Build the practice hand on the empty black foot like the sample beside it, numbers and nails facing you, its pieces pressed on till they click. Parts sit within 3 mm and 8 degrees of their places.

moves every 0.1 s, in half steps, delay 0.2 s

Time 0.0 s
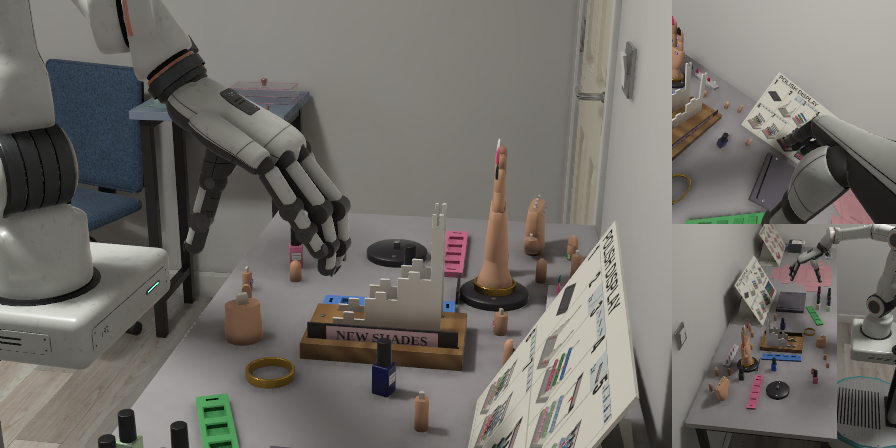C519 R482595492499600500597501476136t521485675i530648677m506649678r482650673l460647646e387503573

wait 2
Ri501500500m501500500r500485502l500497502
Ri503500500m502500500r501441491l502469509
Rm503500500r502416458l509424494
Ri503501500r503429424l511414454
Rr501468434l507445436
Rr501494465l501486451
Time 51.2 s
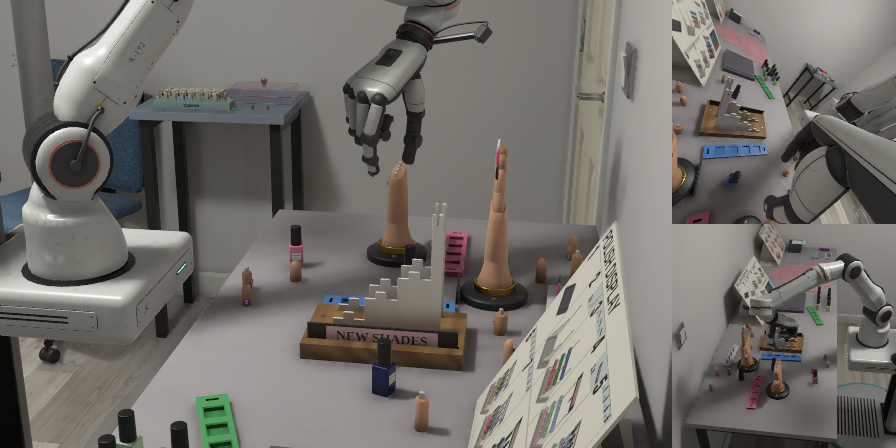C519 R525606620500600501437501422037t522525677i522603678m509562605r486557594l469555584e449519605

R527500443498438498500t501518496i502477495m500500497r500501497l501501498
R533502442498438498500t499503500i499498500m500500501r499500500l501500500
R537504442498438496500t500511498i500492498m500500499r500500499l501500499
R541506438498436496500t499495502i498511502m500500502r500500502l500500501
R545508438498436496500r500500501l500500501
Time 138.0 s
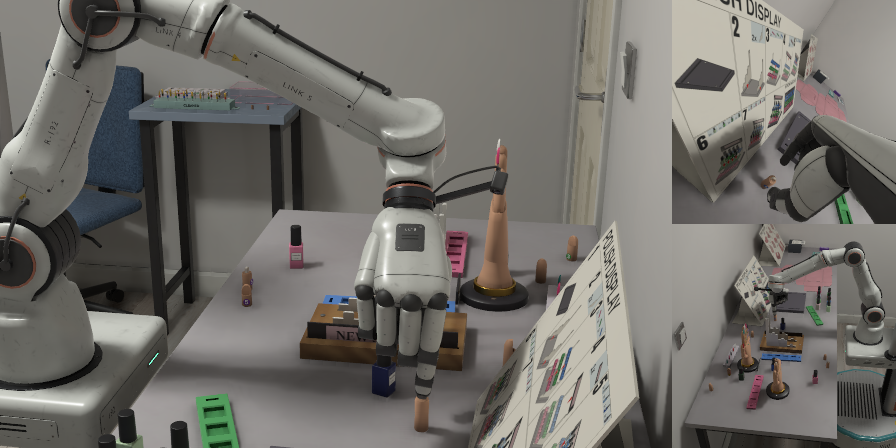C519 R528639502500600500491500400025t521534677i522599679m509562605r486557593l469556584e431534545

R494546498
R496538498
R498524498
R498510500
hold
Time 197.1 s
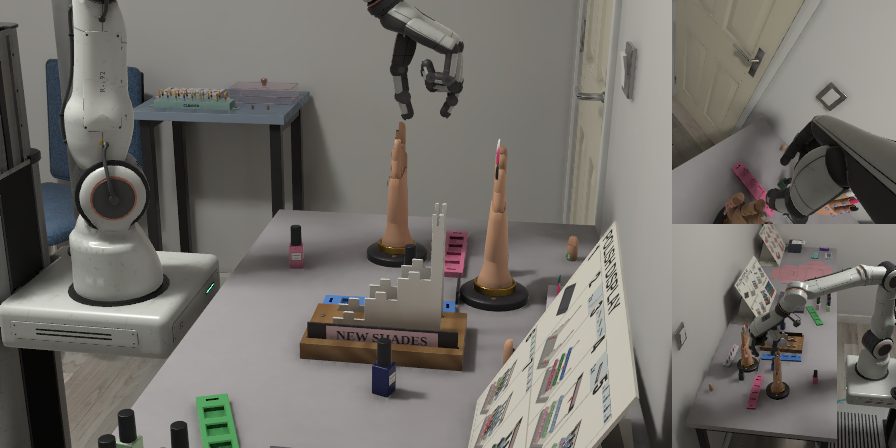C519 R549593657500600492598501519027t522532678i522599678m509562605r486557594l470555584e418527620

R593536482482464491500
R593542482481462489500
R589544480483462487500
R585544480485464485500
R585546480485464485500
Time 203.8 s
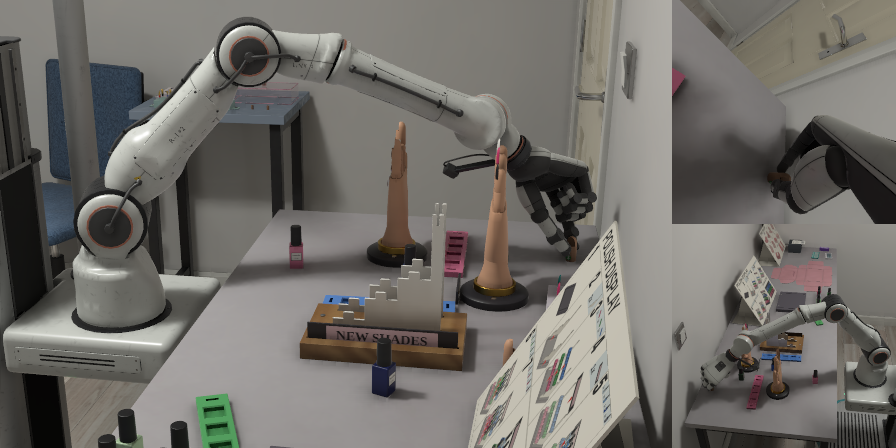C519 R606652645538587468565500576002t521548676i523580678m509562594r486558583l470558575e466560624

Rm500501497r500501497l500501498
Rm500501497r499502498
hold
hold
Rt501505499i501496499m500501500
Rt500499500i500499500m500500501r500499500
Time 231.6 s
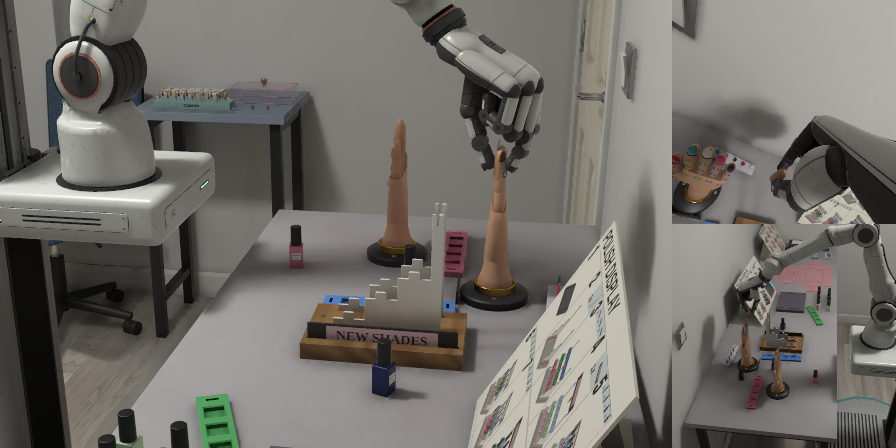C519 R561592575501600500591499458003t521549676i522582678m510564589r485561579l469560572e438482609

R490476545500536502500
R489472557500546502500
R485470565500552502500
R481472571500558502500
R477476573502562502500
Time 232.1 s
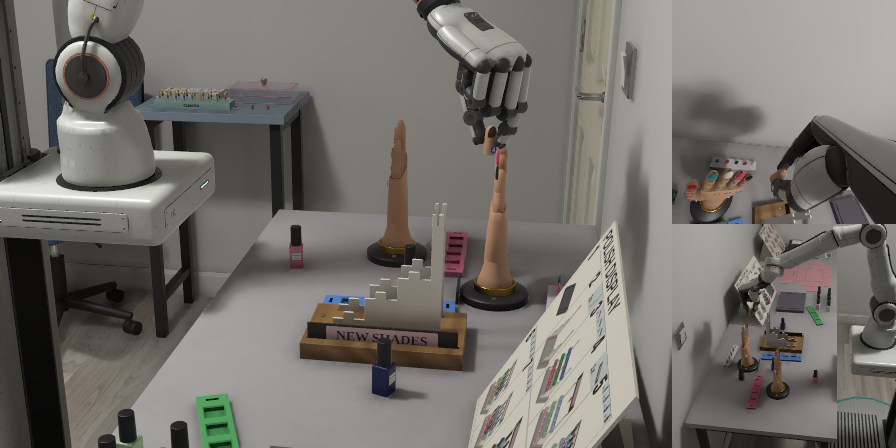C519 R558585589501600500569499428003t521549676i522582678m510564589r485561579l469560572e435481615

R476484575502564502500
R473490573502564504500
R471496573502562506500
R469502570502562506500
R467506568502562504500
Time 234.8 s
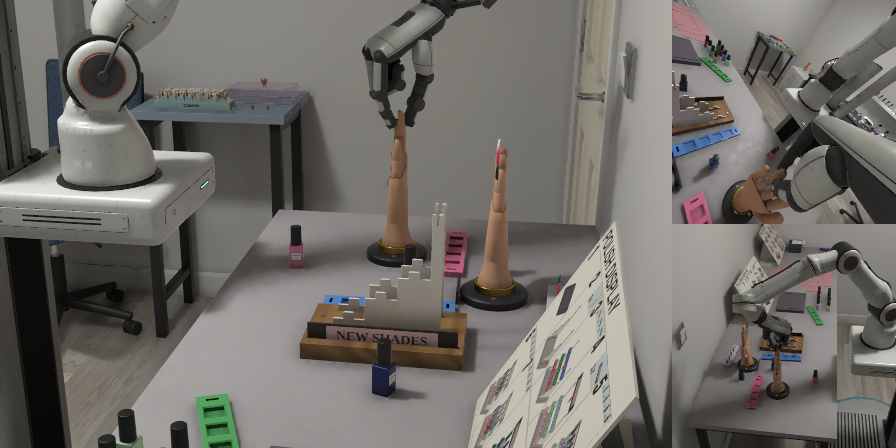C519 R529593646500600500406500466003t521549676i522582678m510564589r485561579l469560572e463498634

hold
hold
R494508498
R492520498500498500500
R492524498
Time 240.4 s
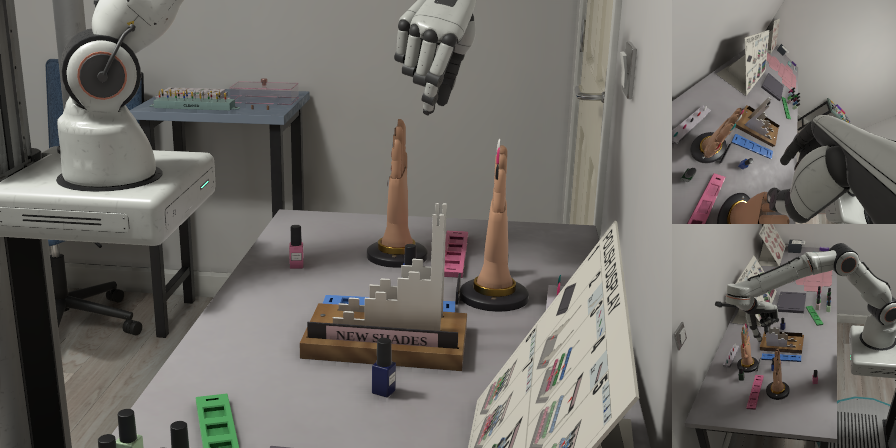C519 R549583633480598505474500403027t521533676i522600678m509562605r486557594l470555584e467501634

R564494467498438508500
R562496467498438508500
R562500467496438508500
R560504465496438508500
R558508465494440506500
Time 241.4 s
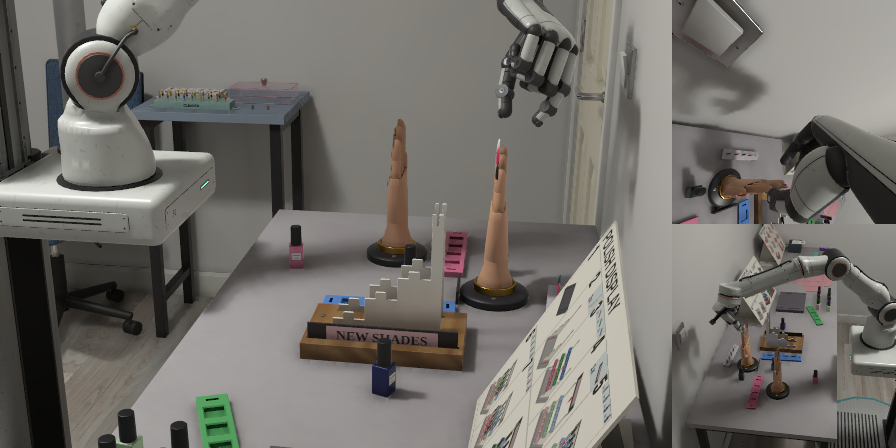C519 R580586614470591470573501431027t521533676i522600678m509562605r486557594l470555584e472505630

R546564460490446500500
R536582466492456498500
R521596477496470496500
R508600490500486496500
R502604496
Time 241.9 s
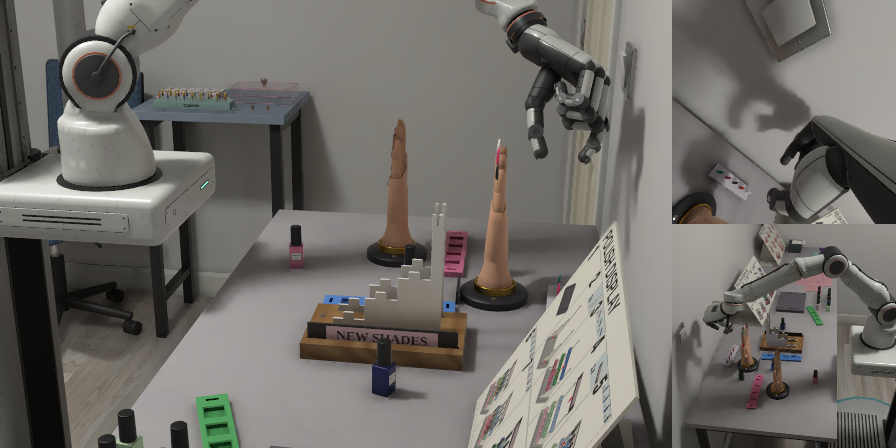C519 R593603604485586452596501472027t521533676i522600678m509562605r486557594l470555584e474507626

R500606498
R498602498
R498598500
R498582500
R500560498
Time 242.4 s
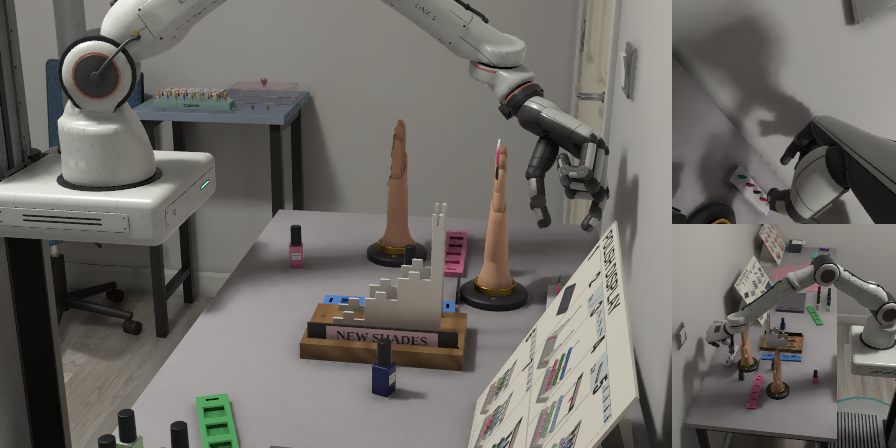C519 R594631603487586451597500475027t521533676i522600678m509562605r486557594l470555584e483518626

R500534498
R498512498
R498500498
hold
hold
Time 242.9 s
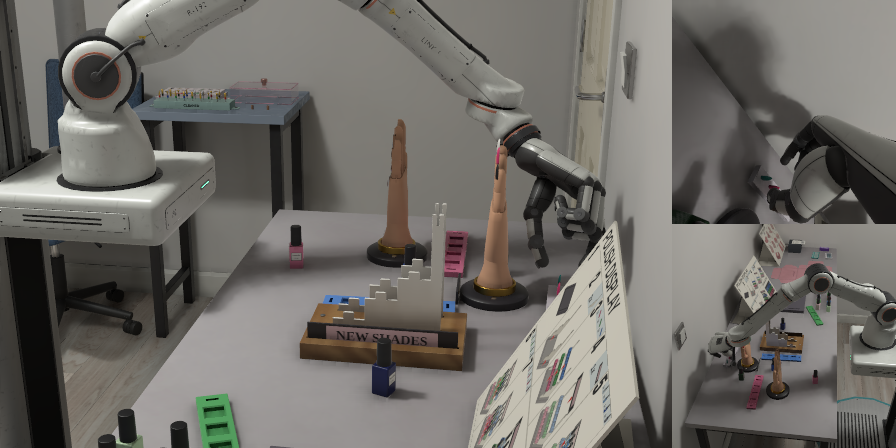C519 R594643603488587451597500475027t521533676i522600678m509562605r486557594l470555584e485523627

R494520502500498500500
R492542504
R494548502500498500500
R500534500
R498526498
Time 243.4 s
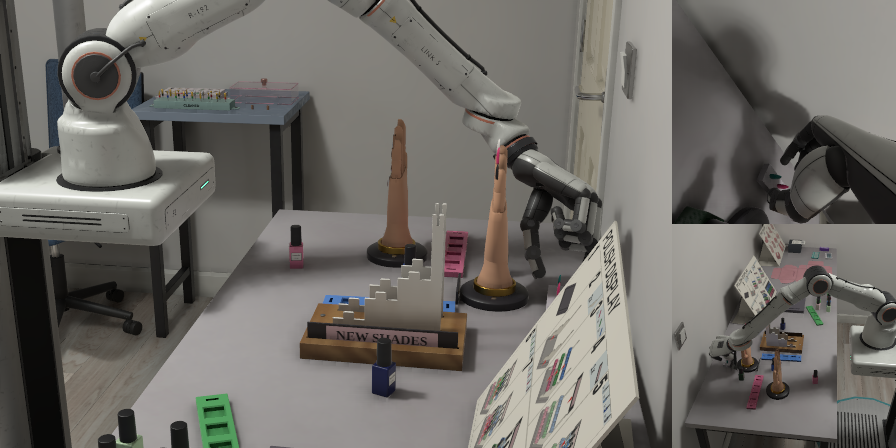C519 R593651604488586451597500476027t521533676i522600678m509562605r486557594l470555584e487527627

R496522498
hold
R498502500
hold
hold
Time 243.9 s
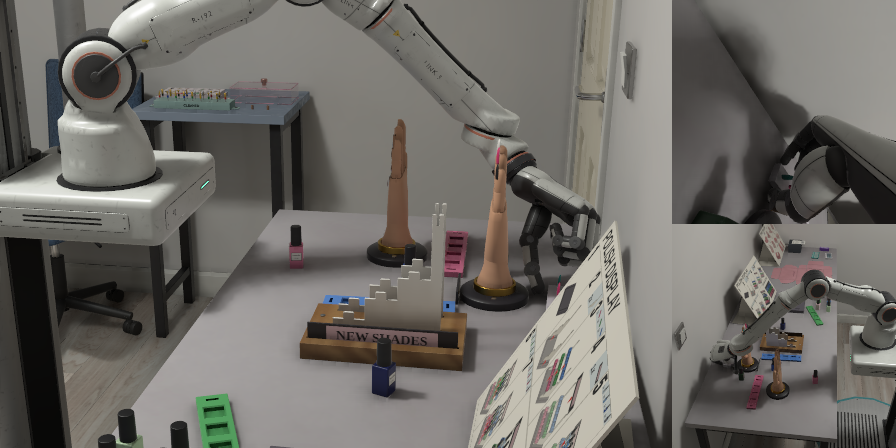C519 R593655604488587451597500476027t520533676i522600678m509562605r486557594l470555584e489529627

Rt501502500i500497500
Rt501504500i500494500
hold
Rt501504500i500494500
Rt501504500i500494500
Ri500494500
Rt500504500i500493499
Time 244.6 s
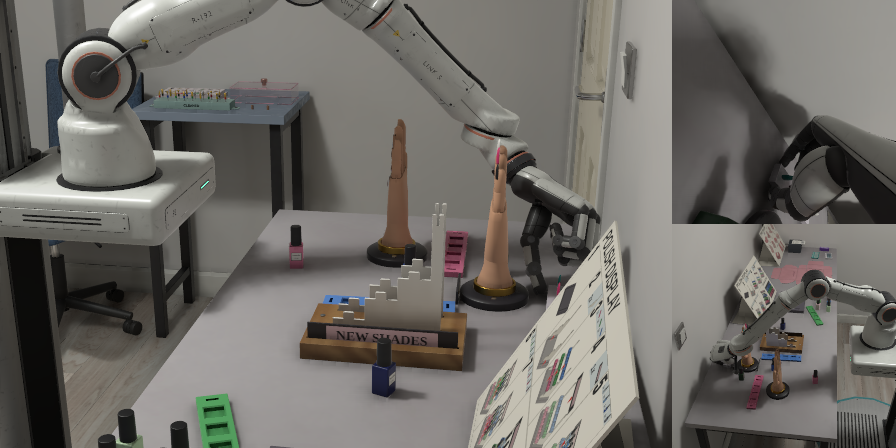C519 R593655604488587451597500477019t521537677i522593679m509562605r486557594l470555584e489529627

Rt500502500i500495499
Rt501507499i501492498m500500497r500500498l501501498
Rt502512497i502488496m500499495r500500496l501501496
Rt502513497i502487496r500500496
Rt502514497i502486497m500500495r500500496l501501496
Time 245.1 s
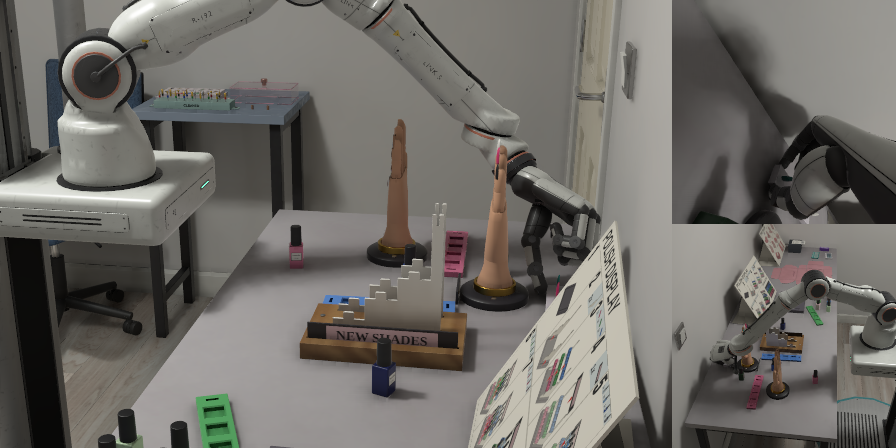C519 R593655604488587451597500476017t521538677i522590678m509562603r486557592l470556582e489529627

Rm500500495r500500496l501501497
Rr500501496l501501497
Rm500500496r500501496l500501497
Rm500500496r500501496l500501497
hold
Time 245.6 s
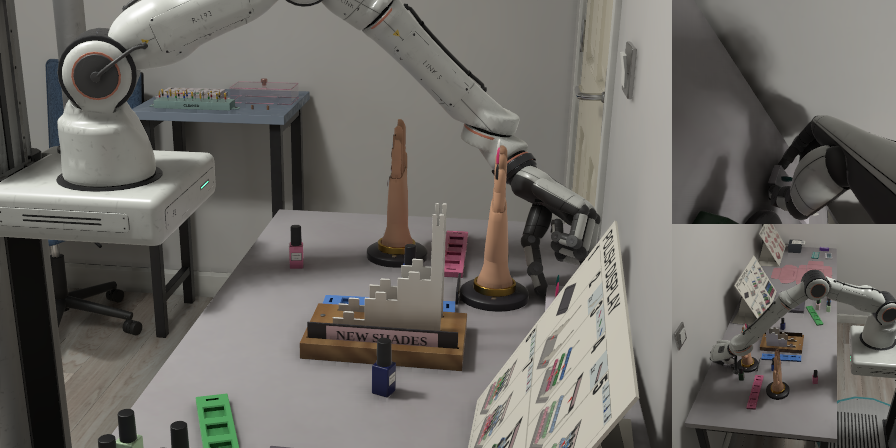C519 R593655604489587451597500476017t521538677i522589679m509562596r486558586l470558577e489529627

Rm500500496r500501496l500501497
hold
R498500502m500501497r499501497l500501498
R503500520
R506500544m500502498r499502499
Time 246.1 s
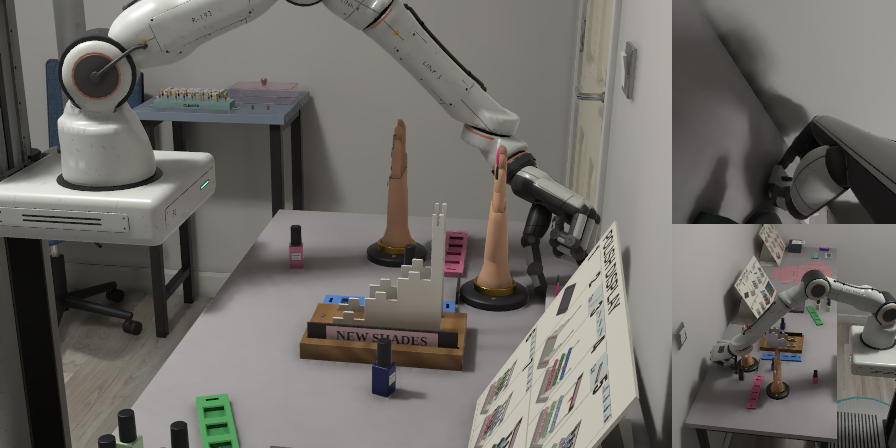C519 R593655604489587451597500476017t521538677i522590679m509562591r486559580l469559573e489529628

R509500558500498500500
R507500562500496500500
R505500562
R505500562500496500500
R503500562
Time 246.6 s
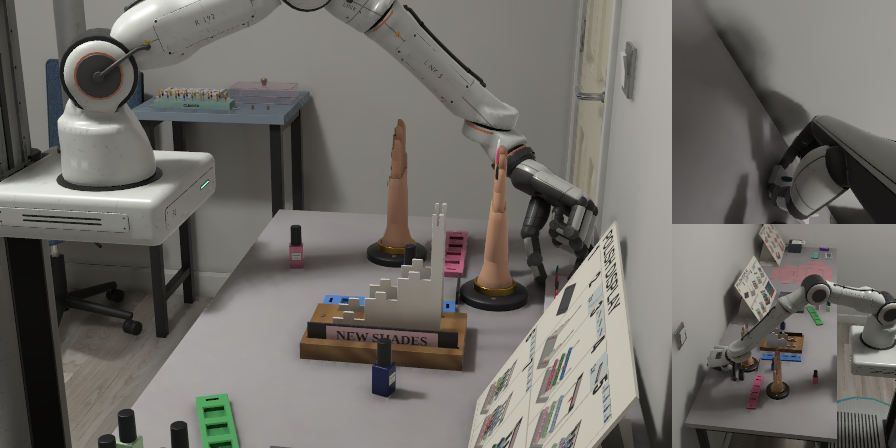C519 R596655618489586451598500478018t521538677i522590679m509564589r485560580l469559572e489533634

R503500560502496500500
R503500560502496500500
R503500560502496500500
R505500562500496500500
R505500560500496500500
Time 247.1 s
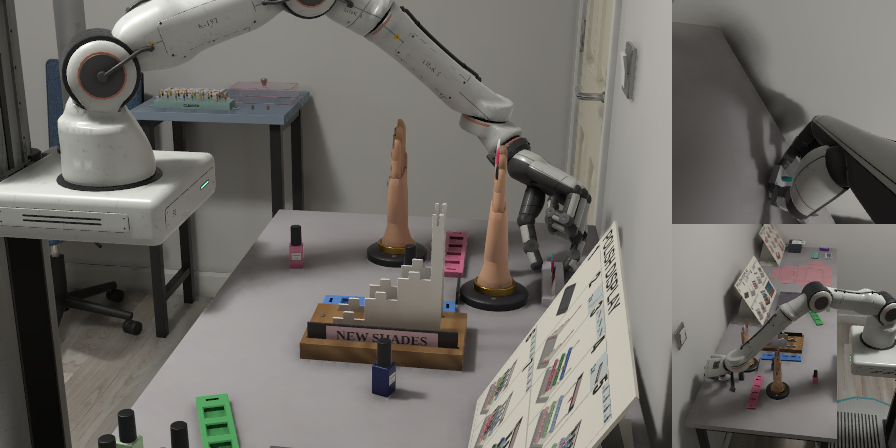C519 R597655634491587451598500481018t521538677i522590679m509564589r485560580l469559572e488537642

R505500554
R504500548
R506500536
R503500526502498500500
R501500514
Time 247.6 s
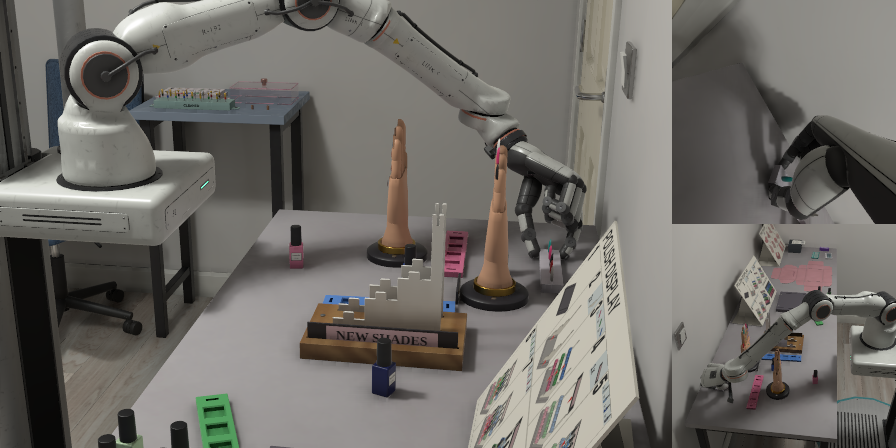C519 R599655648492586450598500483018t521538677i522590679m509564589r485560580l469559572e488543648

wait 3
Rt501507498i501494498
Rt500499500i500499500
Ri500501500
Rt500499500i500502500
Rt500498500i500502500
Rt501497500i500503500
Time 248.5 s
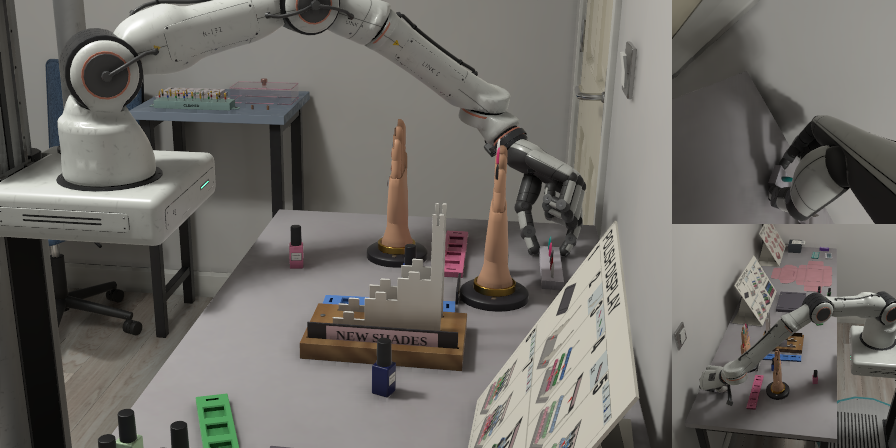C519 R600655649492587451599500483021t520536677i522592679m509564589r485560580l469559572e488544649

Rt501492500i500511500m500499506r500499502l501498503
Rt501492500i500512499r500497509l501497505
Rt501493500i500511499m499498511l501497508
Rm499499510r500499504l500499505
Rt502497500i500498500m500500508r500500503l500500504
Rm500500505r500500503
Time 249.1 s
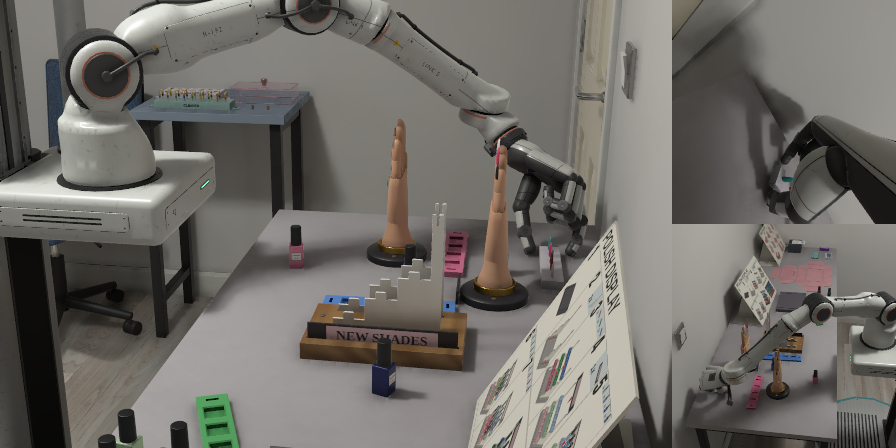C519 R600655649492587451599500483033t520528676i522604678m509562598r486557588l469556579e488544649

Rt502498500i500496500r500499504l501500502
Rt502500500i500499500m500500502r500500504l501499503
R498498498t501504500i500498500
R498486498
R498466498t501504500
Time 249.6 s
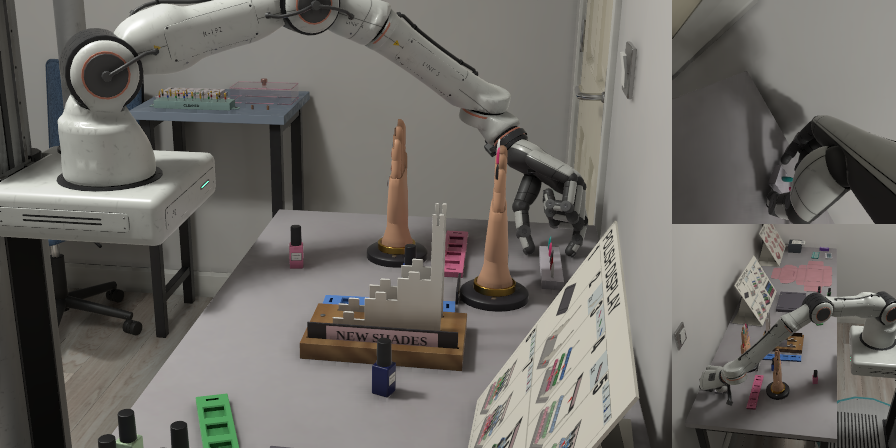C519 R599655649492587451599500483033t521528676i522602678m509561605r486557593l469556583e488544648

R498448498t501512498i501488498m500500499r500500499l501500499
R498442498t502528494i503472493m500500496r500500496l501501497
R498458498t500500501i500499500m499500500r500500501l501500500
R498478498t499490502i498512502m500500502r500500502
Rl500500502
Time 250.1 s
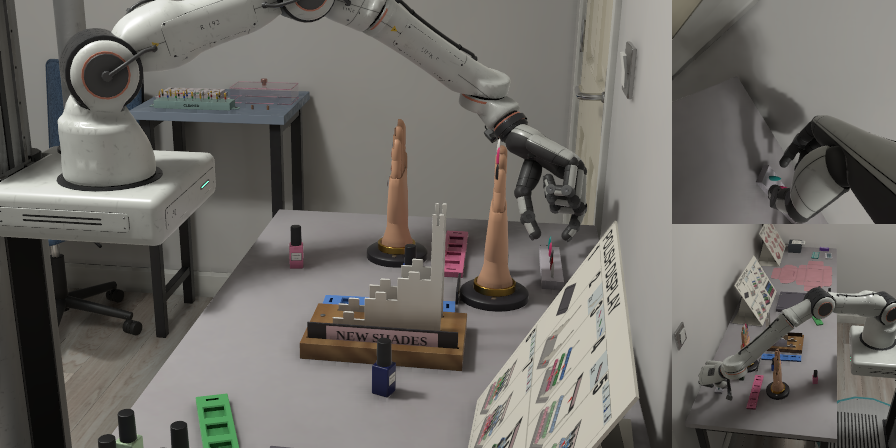C519 R600644649492587451599499483001t523549673i524582674m509562603r486557591l470556582e486536648

Rm500500501l500500501
hold
R498486498t500508500i500496500
R496466498t500513500i500490500
R481450489
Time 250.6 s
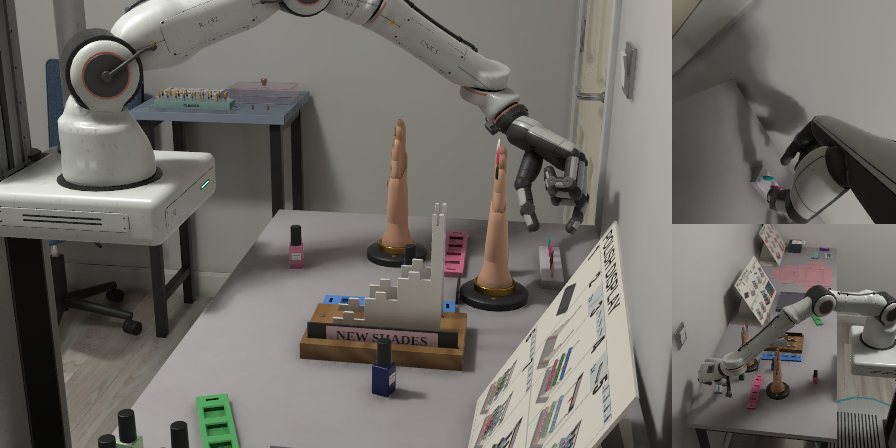C519 R599644649492587451599500483026t521533676i521600678m509562606r486557594l470555585e486535648

R457448472504502500500t500508500i500489500
R436454455506504500500t500502500i500496500
R425462448508504500500t500502500i500496500
R435468441510504500500t500502499i500497499r500500499
R453470428512506499500t501514496i502486496m500500496r500500496l500501497
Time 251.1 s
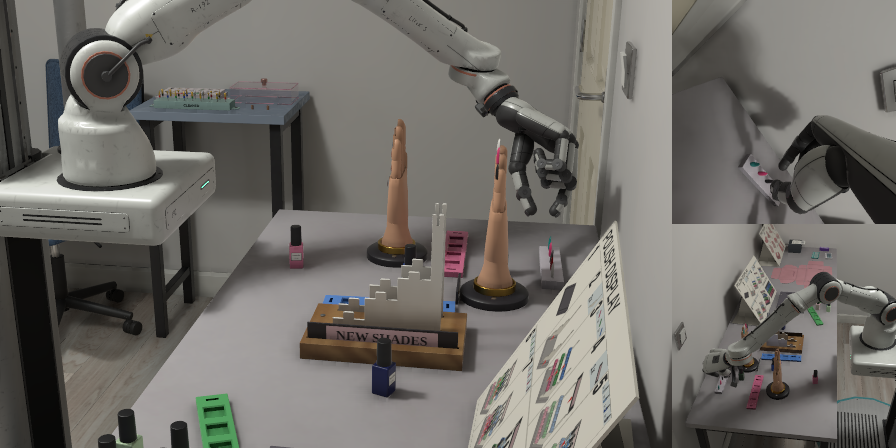C519 R588632641492589454598499482006t521547676i522587678m509562605r486557594l470555585e477516642

R488482424512506499500t500502500i500498500m500501500r500500499l501500500
R535502432512506499500t501511497i502490497m500500498r500500498l501500498
R559522445510504500500t499493503i499507503m500500502r500500502l500500502
R562538459508504498500l500500501
R541544476t499492502m500500502
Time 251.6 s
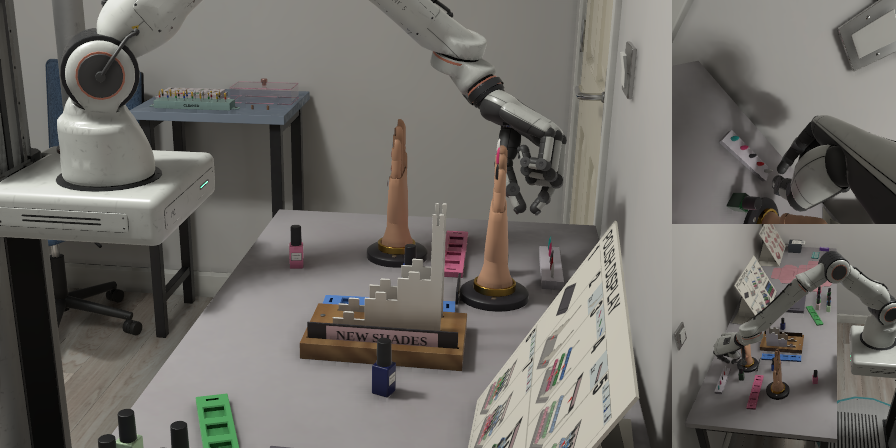C519 R589631625492593465597500478000t522556674i524577676m509562604r486557592l470556583e477511632

R518542489502500498500
R504532496t500499500
R498516500
R498506500
hold
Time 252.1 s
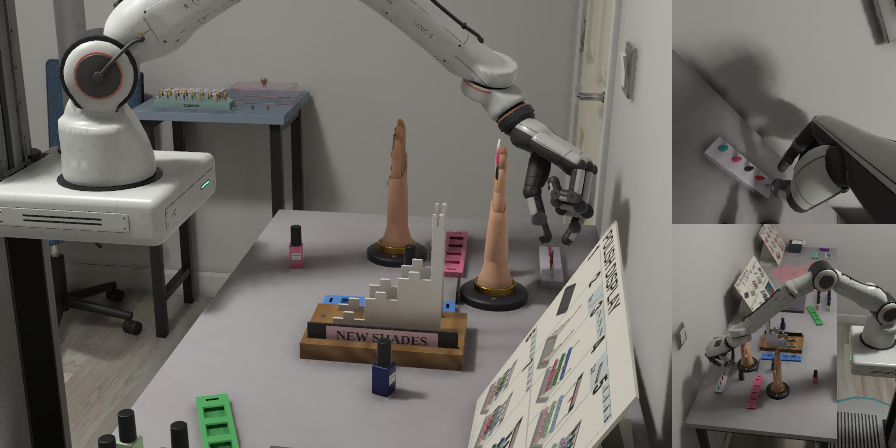C519 R595640622492594467597500477004t521548677i522585678m509562606r486557594l470555584e482519630

R498498498
hold
hold
hold
R496514502
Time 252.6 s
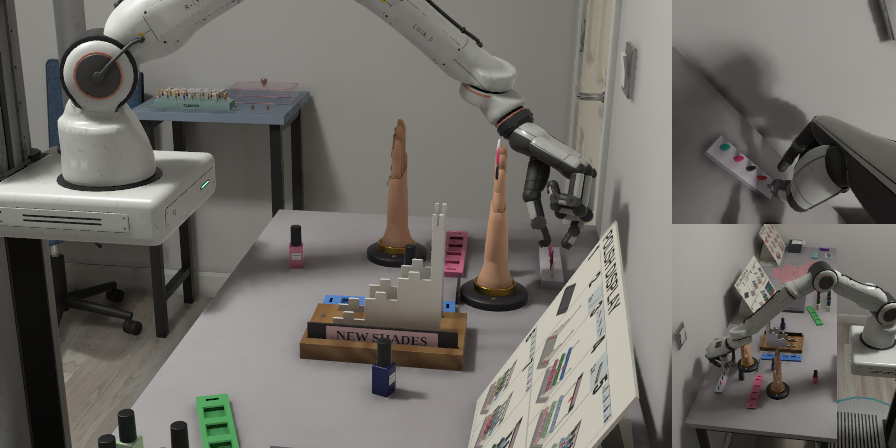C519 R595641622492594467597500477004t521548677i522585678m509562606r486557594l470555584e482519630

R492530506
R494538504
R498530500
R498518498
R498506498
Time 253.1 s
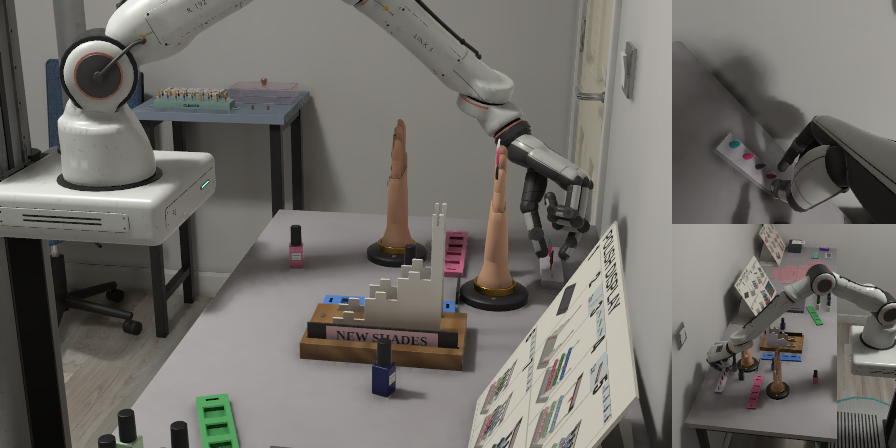C519 R594648623492594467597500477004t521548677i522585678m509562606r486557594l470555584e485523631

hold
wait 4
R498498498t500506500i500494500
R498500496
Rt500506500i501493500
Rt500505500i501493500
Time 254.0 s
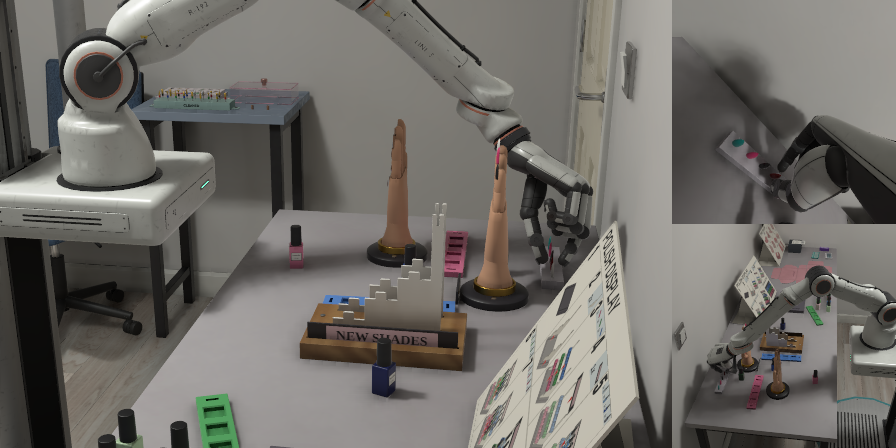C519 R594649623492594467597500477000t521552677i523581679m509562606r486557594l470555584e485523631

Rt500505500
Rt500500499
Rt501504498i501494498m500500499r500500499
Rt501508497i501491497m500500496r500500496l501501497
R498494498t501512496i501490496m500499495l501501496
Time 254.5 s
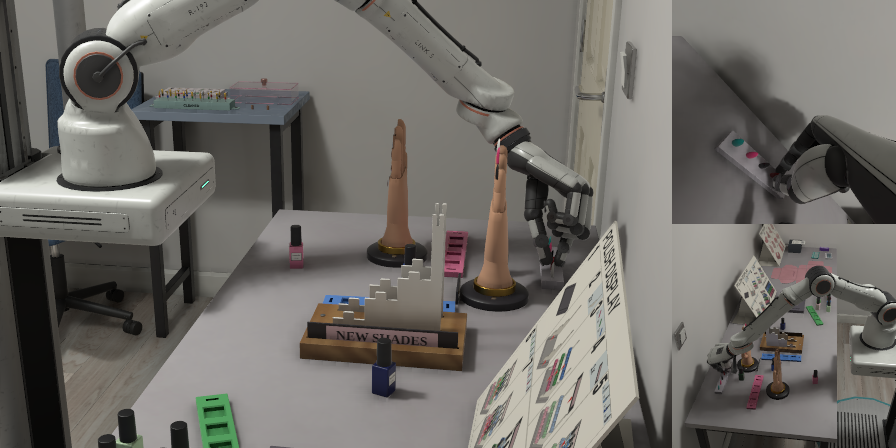C519 R594649622492594467597500477000t521554677i523575679m509562606r486557593l470555584e485523631

R498492498m500500495r500500496
R498490498t501511497m500500495r500500496l501501496
R496488498m500500496r500500496
R498486498m500500496r500501496l500501497
R498488500i502489496m500500496r500501496l500501497
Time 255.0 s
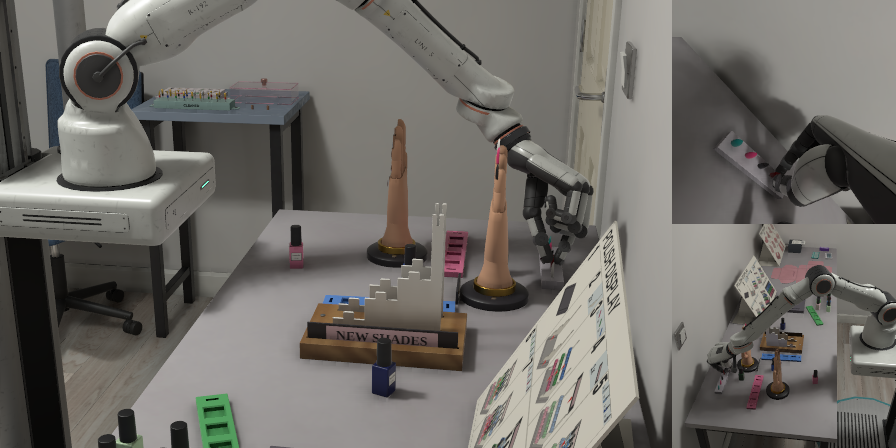C519 R594648622492594467597500477000t521556676i523575678m509562598r486557587l470557578e484522631

hold
R498494498m500500496r500501496l500501497
Rm500501496l500501497
hold
Rm500501497r499502498
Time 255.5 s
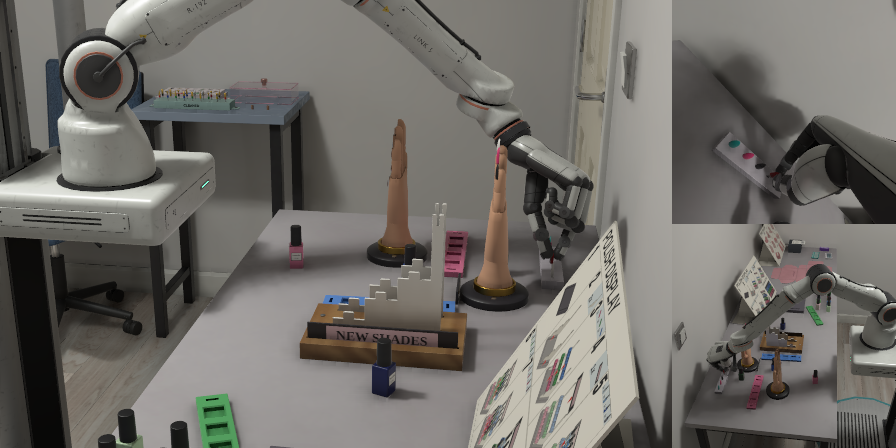C519 R594646622492594467597500477000t521556676i523575678m509562593r486558582l469559574e484522631

hold
hold
R498474500
R496448500
R488420509500500498500
R479408517
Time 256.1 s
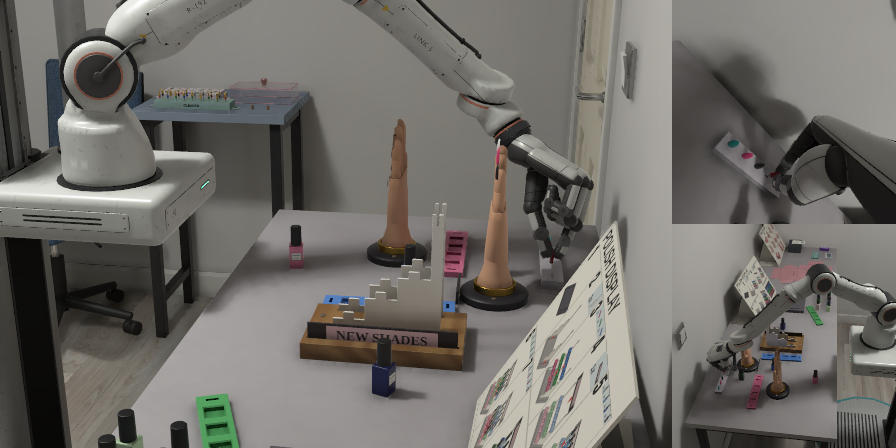C519 R594643623492594467597500477000t521556676i523575678m509563589r486560580l469559573e482519631

R465406532
R454414542500500500500
R442422551500500498500
R436428553500500498500
R432430553498500498500
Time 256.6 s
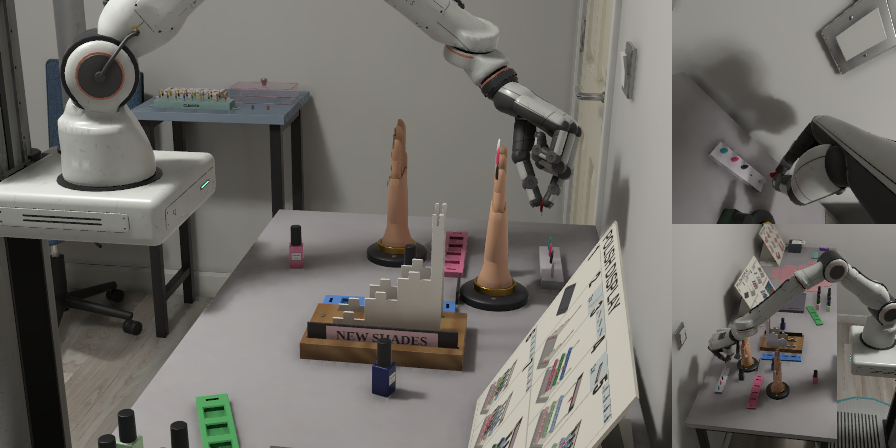C519 R587620630495594467597497477000t521556676i523575678m509563589r486560580l469559573e469503633

R432432553
R428434553500500500500
R426438550500500500500
R422442550498500498500
R418446548
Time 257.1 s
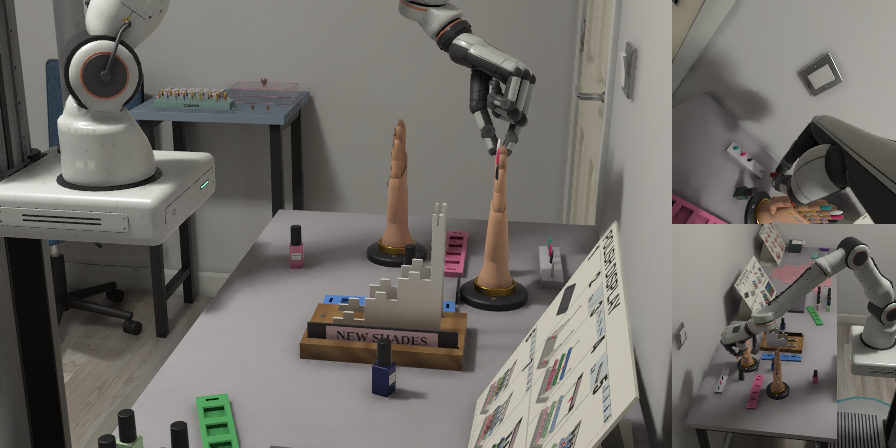C519 R567600646499594466597493478000t521556676i523575678m509563589r486560580l469559573e451490635

R412454548500500500500
R408462546500498498500
R404480545
R402498543498500498500
R412528534
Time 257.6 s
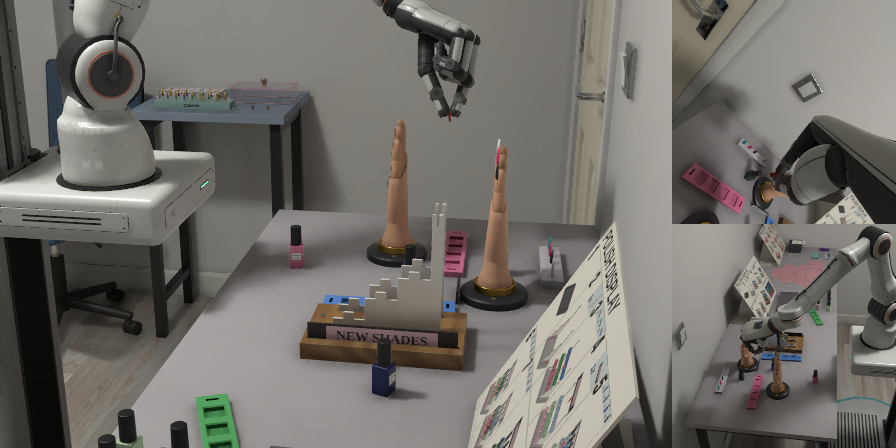C519 R547589658503594465597489479000t521556676i523575678m509563589r486560580l469559573e432482633

R425552526500500500500
R455560514
R482550505
R496532500
R498514498
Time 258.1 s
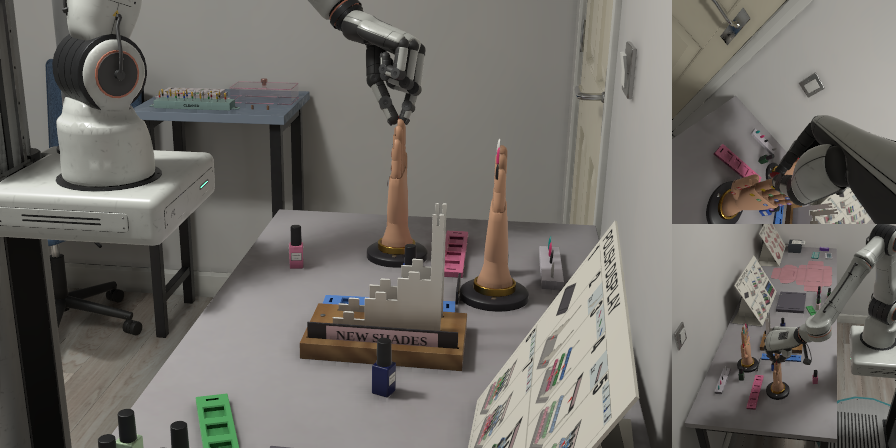C519 R529600665505593464597487479000t521556676i523575678m509563589r486560580l469559573e429482635

R498502498500500500500
hold
hold
R496506498
R492514500500498500500
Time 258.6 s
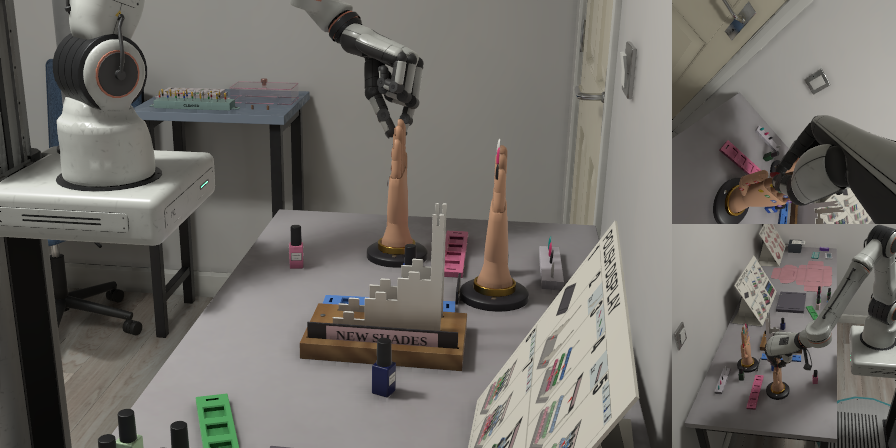C519 R529602665504593464597487479000t521556676i523575678m509563589r486560580l469559573e430482636

R494518500
R500514500
R504512496
R506508496
R504506498
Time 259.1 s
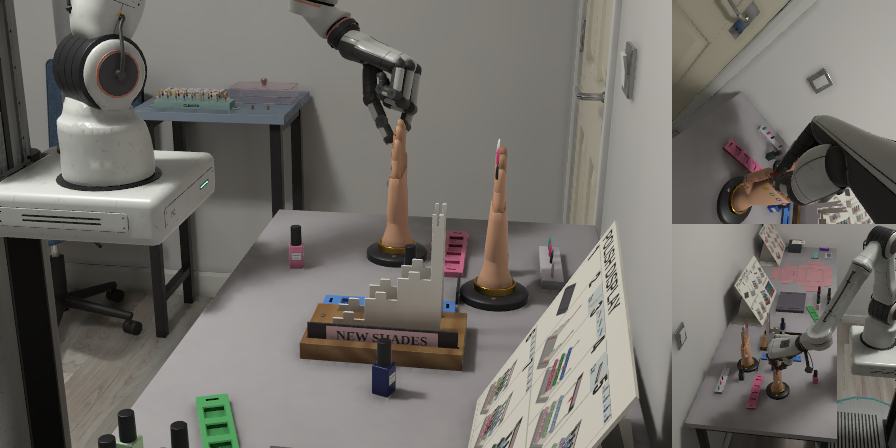C519 R529606665505593464597487480000t521556676i523575678m509563589r486560580l469559573e432483638

R500506498
R498506498500500498500
R496506498500500494500
R494508498497500482500
R492508498495500472500
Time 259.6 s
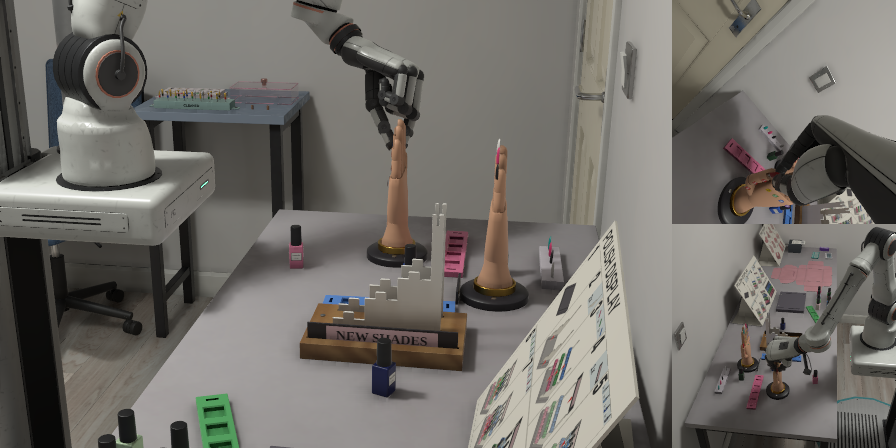C519 R529608665506593464597486480000t521556676i523575678m509563589r486560580l469559573e433483639

R492506500495500474500
R494506500497500482500
R498504498500500490500
R500504496
hold
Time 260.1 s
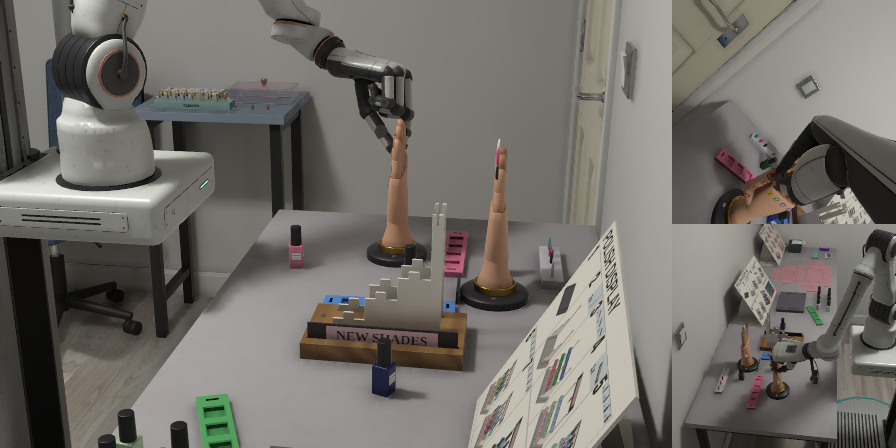C519 R529609665523589461593468481000t520556676i523575678m509563589r486560580l469559573e433484642

hold
Rt502507498i501492498m500501500r500501499
Rt501502499i501497499m500501500
Rt500499500i500500499m500499500r500499500
Rt500498500i500501499m500499500r500499500
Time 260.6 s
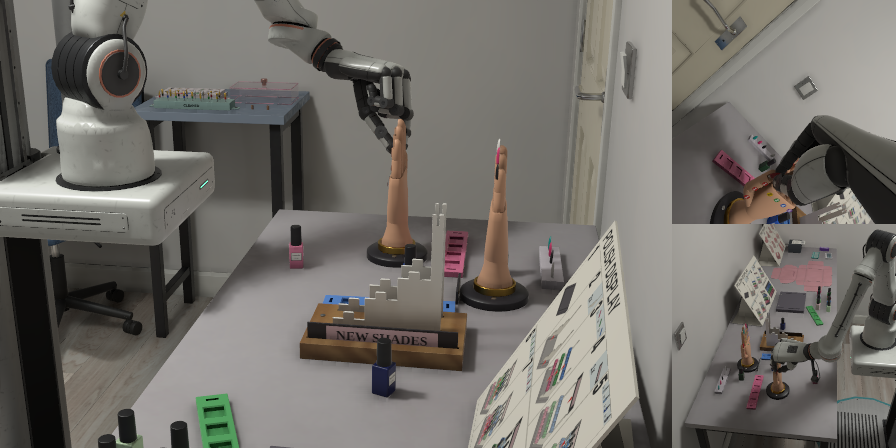C519 R529609665524589461592467481000t520556676i523576679m509564589r486561579l469559573e433484642

Rt500498500i499502500
Rt501498500i500502500
Rt501495500i499507500m500500502r500500502l500499502
Rt501493500i499510500m500497505r500497504l500500504
Rt501495500i499511500m500499510r500498508l500498504
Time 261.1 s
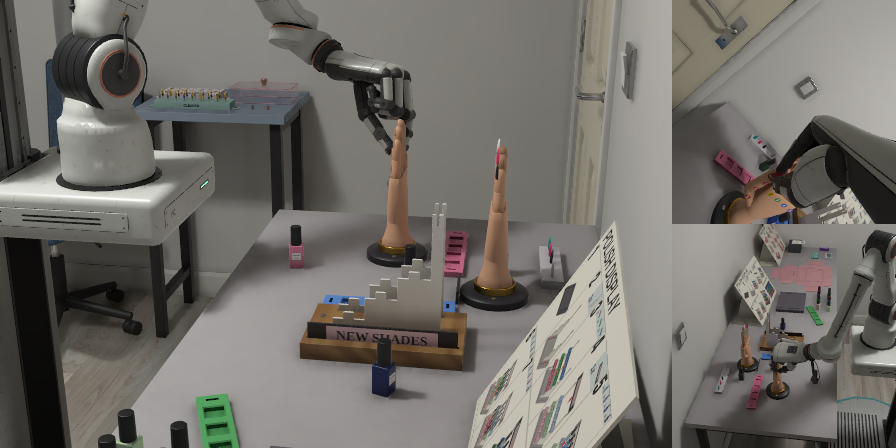C519 R529610665523589461593467481000t520552676i523578678m509563589r486559580l469559573e433484642

Rt500498500i499504500m500499506l502496505
Ri499500500m500500504r500500504l501497505
R498496498t500501500i500497500m500500503r500500503l501498504
R498492498502500500500r500500503
R500480494514496509500m500500503r500500503l501500503
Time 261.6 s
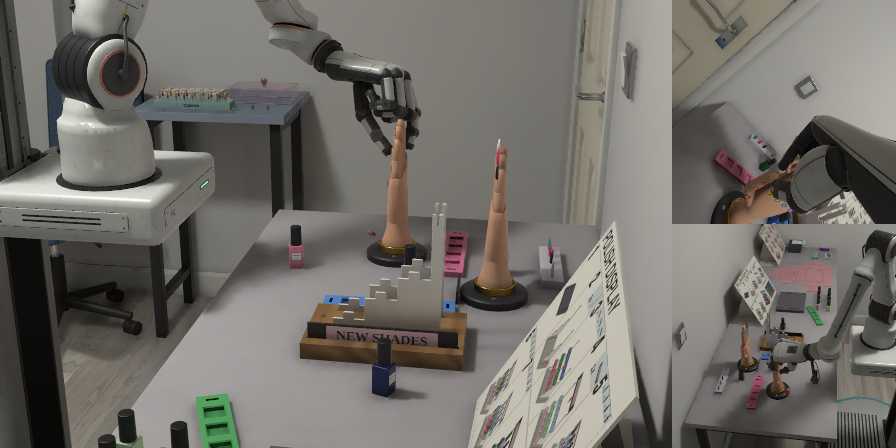C519 R529610665523589461593467481005t521547676i522587678m509561598r486557588l470555580e433484642

R504470490527494519500m499500503r500500503
R515472487535492522500m499500503r500500503
R525484489537492522500m500500503l500501502
R529492489535492522500m500501503
R527494489533492520500
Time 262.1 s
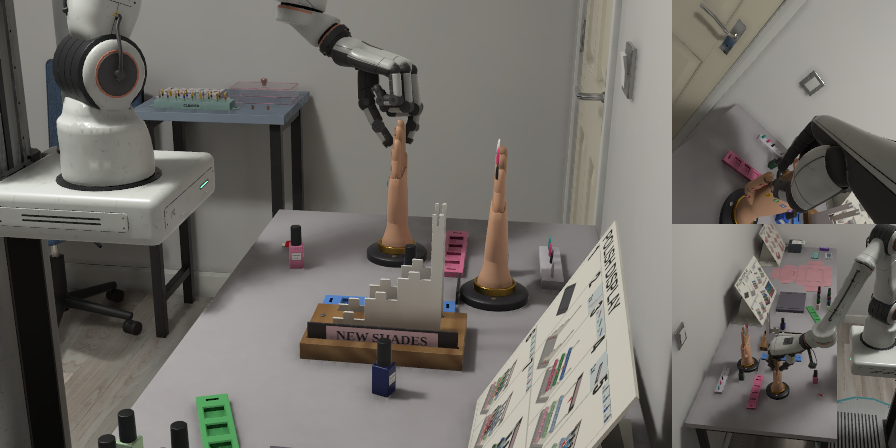C519 R531606664510598484597487480004t521548676i522585678m509561603r486557593l470555584e426480630

R520496491521494511500
R508500496508498502500
R498510498502500500500
R496516498
R498520496
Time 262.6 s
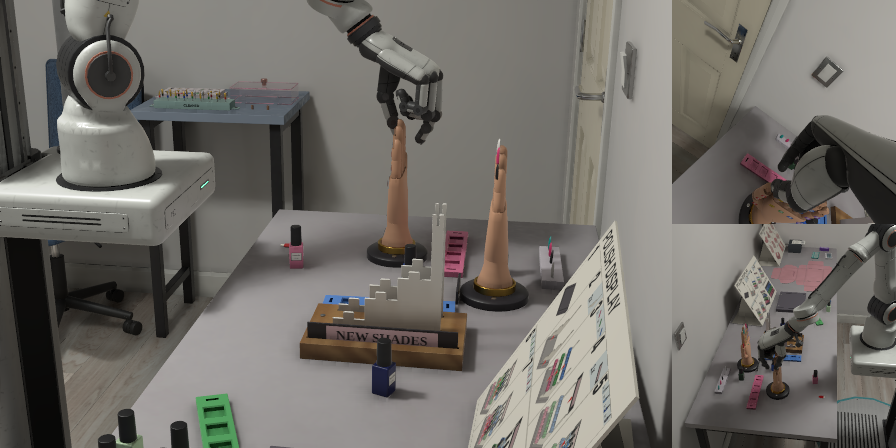C519 R535606664500600500599500483004t521548676i522585678m509562605r486557594l470556585e427480627

R498524498
R498518498
hold
hold
R498486496t502499501
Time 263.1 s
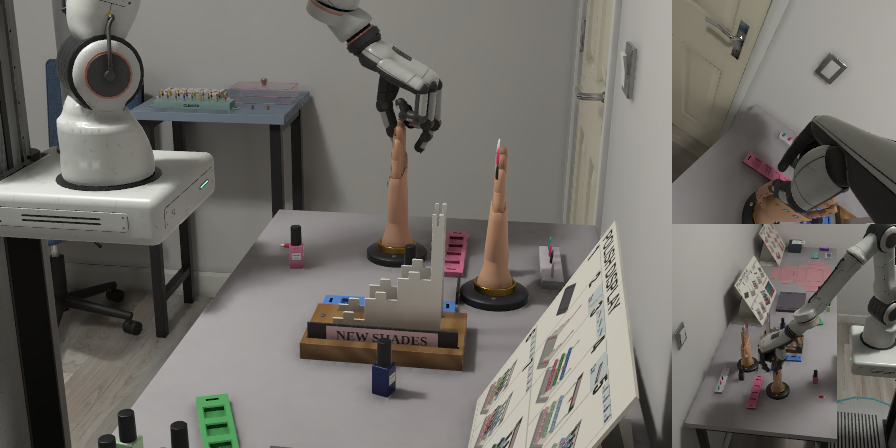C519 R535610664500600500599500484004t520548676i522585678m509562605r486557593l470556585e429480628

R498466496r499500501
R496456498
R488462499
R480472499t499500500
R474484499
